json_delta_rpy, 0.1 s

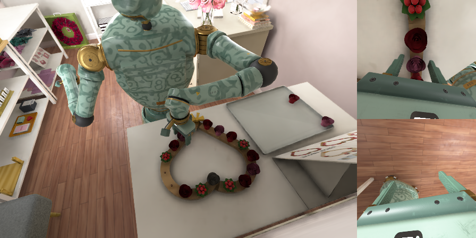R -88 -485 698, -18 -6 -98, -93 -32 19, 110. L 451 55 816, 0 1 -100, -87 -50 0, 63. Base. Camera 833 1 1398, -63 8 -77, 20 98 -6

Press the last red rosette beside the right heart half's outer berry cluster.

{"left": {"position": {"x": -0.2, "y": 0.2, "z": 1.0}, "rotation": {"roll": 0.1, "pitch": 0.1, "yaw": 0.1}, "grip": 0.59}}
